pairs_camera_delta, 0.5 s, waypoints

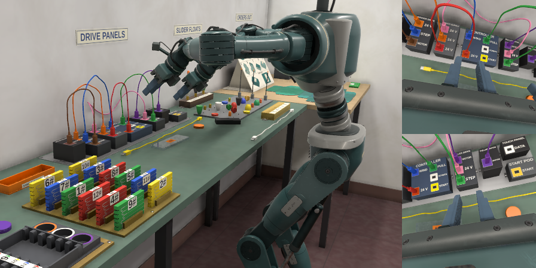R -81 -144 1712, -66 58 48, 43 -24 87, 28. L -173 -146 1537, -66 58 48, 43 -23 87, 28. Base. Camera 1282, 4 -96 -28

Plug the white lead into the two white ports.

R: position x=+0 y=+0 z=-1 rotation rx=+0.1 ry=+0.0 rz=+0.0 | L: position x=+0 y=+0 z=-1 rotation rx=+0.1 ry=+0.1 rz=+0.0 | base forward=+2 left=-44 turn_left=-0.1
